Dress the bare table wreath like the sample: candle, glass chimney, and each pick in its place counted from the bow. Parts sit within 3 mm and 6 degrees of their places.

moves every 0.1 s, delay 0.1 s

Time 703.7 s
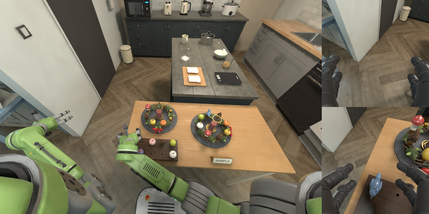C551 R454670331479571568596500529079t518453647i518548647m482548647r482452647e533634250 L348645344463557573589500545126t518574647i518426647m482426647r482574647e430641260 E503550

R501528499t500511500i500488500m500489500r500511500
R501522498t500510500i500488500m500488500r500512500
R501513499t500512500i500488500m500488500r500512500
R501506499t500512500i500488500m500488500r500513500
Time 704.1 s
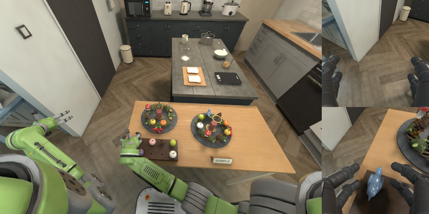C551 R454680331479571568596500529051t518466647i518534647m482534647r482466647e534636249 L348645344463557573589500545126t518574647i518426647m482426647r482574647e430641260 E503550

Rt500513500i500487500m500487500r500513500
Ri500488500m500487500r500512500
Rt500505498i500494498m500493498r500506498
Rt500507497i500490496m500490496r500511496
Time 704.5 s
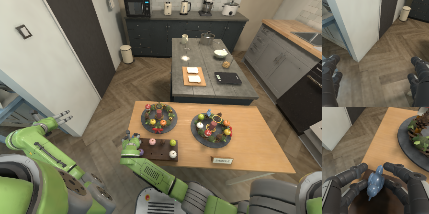C551 R454681331479571568596500529023t518481647i518519647m482521647r482479648e534636249 L348645344463557573589500545126t518574647i518426647m482426647r482574647e430641260 E503550

R501499499t500508497i500490496m500488495r500513495
hold
hold
R501499499500498500500
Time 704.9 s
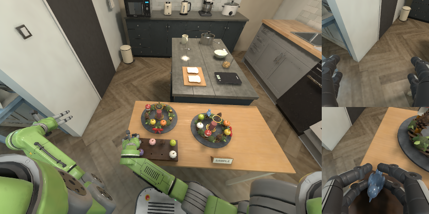C551 R454681331479571568596500529005t518489644i518510643m482520646r482480646e534636249 L348645344463557573589500545126t518574647i518426647m482426647r482574647e430641260 E503550

R501499499500495500500
R501499499500491500500
R501499499500487500500
R501499499500484500500
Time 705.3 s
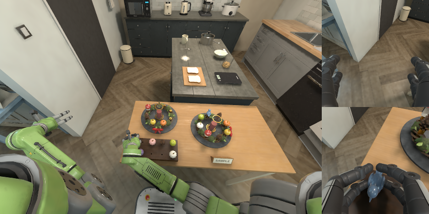C551 R454681331473571565593500538004t518489644i518509643m482520646r482480646e537636248 L348645344463557573589500545126t518574647i518426647m482426647r482574647e430641260 E503550

R501499499500482500500
R501498499500481501500
R501498499500481501500
R501499499500481500500
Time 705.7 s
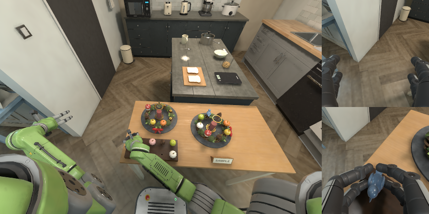C551 R453681330457571556580500560004t518489644i518509643m482520646r482480646e541637247 L348645344463557573589500545126t518574647i518426647m482426647r482574647e430641260 E503550

R501500499500481500500
R501500499500480500500
R501500499501481500500
R501499500501483500500
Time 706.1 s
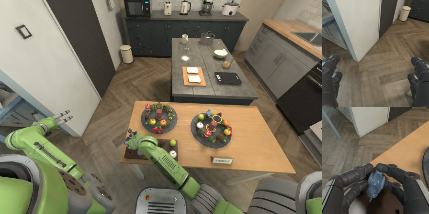C551 R453681330444571542560500580004t518489644i518509643m482520646r482480646e542637248 L347645344463557573589500545126t518574647i518426647m482426647r482574647e430641260 E503550

R501500499500485500500
R501499499500489500500
R500499499500493501500
R500499499500496500500
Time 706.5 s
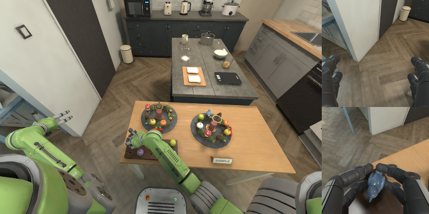C551 R453681330437571532544500590004t518489644i518509643m482520646r482480646e542637250 L347645344463557573589500545126t518574647i518426647m482426647r482574647e430641260 E503550

hold
R501499499500500500500
hold
Rt500499500i500501500
Rt500495501i500505501m500494497r500507497
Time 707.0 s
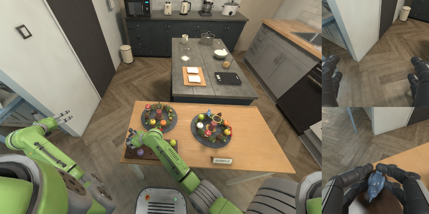C551 R453681330436571530542500591004t518489644i518509643m482520646r482480646e542637251 L347645344463557573589500545126t518574647i518426647m482426647r482574647e430641260 E503550

R501499499500500501500t500488502i500514503m500503499r500498499
Rt500484503i500519504m500509501r500492501
Rt500487502m500509501r500490501
Ri500509501
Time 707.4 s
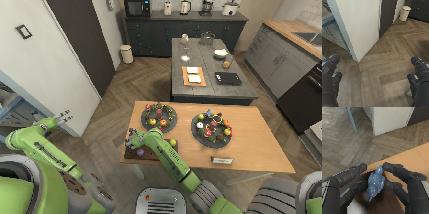C551 R453681330435570530542501591036t518473646i518526647m482527647r482474647e542637251 L347645344463557573589500545126t518574647i518426647m482426647r482574647e430641260 E503550

Rm500503500r500497500
hold
hold
R501493499t500498500i500502500m500502500r500498500 L500494501
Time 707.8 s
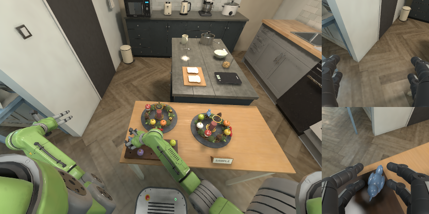C551 R453681330435570530542501591042t518471647i518529647m482530647r482470647e542637251 L347645344463557573589500545126t518574647i518426647m482426647r482574647e430641260 E503550

R501487499501502500500t500492500i500508500m500507500r500493500 L497489503
R501484499501507501500t500487500i500513500m500513500r500487500 L492491507
R501486499501512501500t500484500i500517500m500516500r500483500 L486497512
R501487499501516502500 L482503516
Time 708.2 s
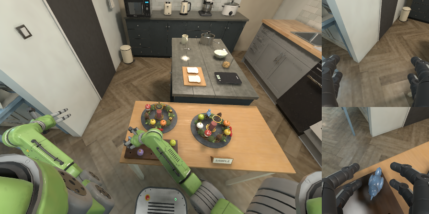C551 R453676330438569536550500586067t518458647i518541647m482541647r482459647e543636249 L344643347463557573589500545126t518574647i518426647m482426647r482574647e425639263 E503550

R501489499501518502500m500507500 L481505517
R501489499501519502500 L484505514
R501489499502519502500 L489503509
R501491498502519501500 L495500504
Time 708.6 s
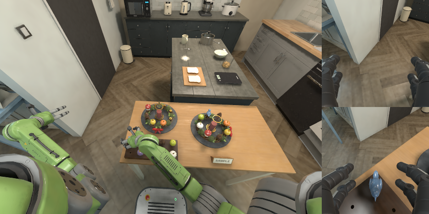C551 R453672330448567553571500570079t518452647i518548647m482548647r482452647e544635246 L337645353463557573589500545126t518574647i518426647m482426647r482574647e420636267 E503550

R501491498502518501500
R501491499502517501500
R501492499502515501500
R500494499502511501500
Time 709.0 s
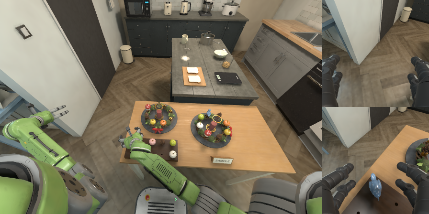C551 R454668330461565565586500551080t518452647i518548647m482548647r482452647e542635246 L337645354463557573589500545126t518574647i518426647m482426647r482574647e419636267 E503550

R501497499501507501500
R501498499500504501500
hold
hold
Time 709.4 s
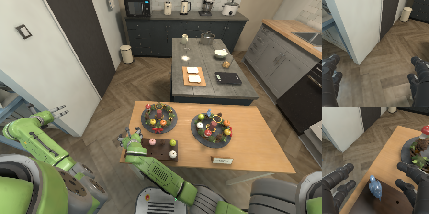C551 R454667330465564568589501545080t518452647i518548647m482548647r482452647e541634246 L337645354463557573589500545126t518574647i518426647m482426647r482574647e420636267 E503550

hold
hold
hold
R501500499
R501501499
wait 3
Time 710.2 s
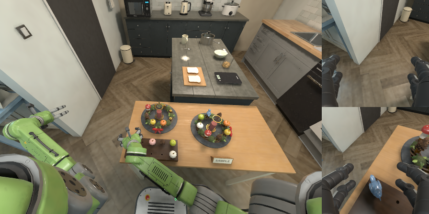C551 R454668330465564568589501545080t518452647i518548647m482548647r482452647e541635246 L337645354463557573589500545126t518574647i518426647m482426647r482574647e420636267 E503550

R501509499t500506500i500494500m500495500r500505500
R501519499t500512500i500489500m500489500r500511500
R501527499t500512500i500488500m500488500r500512500
R501527498t500511500i500488500m500488500r500512500
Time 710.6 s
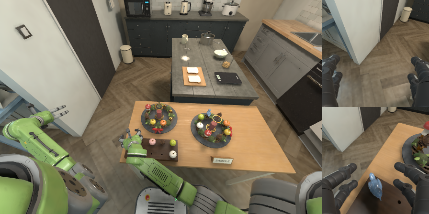C551 R454675331465564568589500545060t518463647i518539647m482539647r482460647e541636246 L337645354463557573589500545126t518574647i518426647m482426647r482574647e420636267 E503550

R500521499t500512500i500488500m500488500r500512500
R501514499t500512500i500488500m500488500r500512500
R501506499t500512500i500488500m500487500r500512500
Ri500488500m500487500r500513500
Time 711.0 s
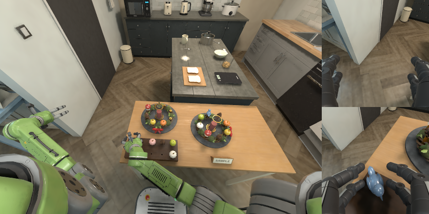C551 R454681330465564568589501545032t518477647i518525647m482525647r482474647e541637246 L337645354463557573589500545126t518574647i518426647m482426647r482574647e420636267 E503550

Rt500505500i500495500m500494500r500506500
R501499499500500499500t500504500i500495500m500499500r500501500
Rt500503499i500497499m500494498r500506498
Rt500505498i500492497m500489496r500511496
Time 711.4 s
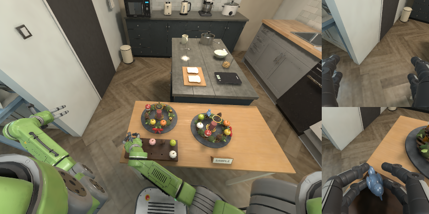C551 R454681330466565568589500545019t518483647i518518647m482521647r482478647e540637246 L337645354463557573589500545126t518574647i518426647m482426647r482574647e420636267 E503550

Rt500507497i500489496m500485495r500515495
hold
Ri500495498m500486495
R501496499
